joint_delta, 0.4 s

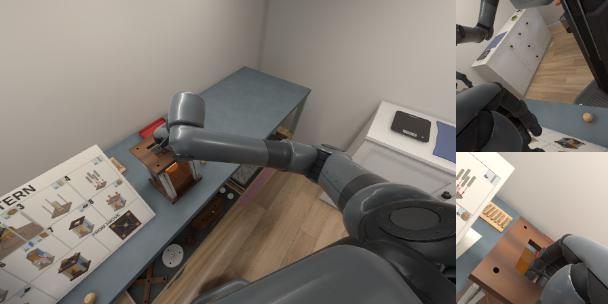R joints 43 36 -49 122 35 -85 44, 522 6 210, -1 -1 -100, 87 49 -2, 34, tips 16 22 123, 26 72 124, 6 72 124, -13 42 57. L joints -13 76 27 114 121 -102 -76, 371 402 246, 1 0 -100, 18 98 0, 15, tips 17 -31 124, 25 -63 125, 6 -62 125, -14 -63 121. Torso joints 740. Base. Camera 123 -27 642, 61 -23 -76, -35 -94 0

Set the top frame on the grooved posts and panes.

R485504494510474513512485t503531490i499483496m500484495r500500500 L500500500500500500500501t500500500i500500500m500500500r500500500 B500500500
